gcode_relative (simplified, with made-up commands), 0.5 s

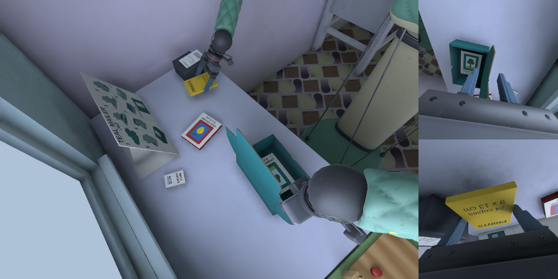R 630 -579 54, 54 -14 -83, 25 97 0, 98. L 801 90 269, -2 -18 -98, 99 -15 1, 40. Base. Camera 988 109 839, -21 -45 -87, -79 60 -12

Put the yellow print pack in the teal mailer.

T1 G91 G1 X0.7 Y23.0 Z5.0 A0.1 B0.1 C4.5 S94.6
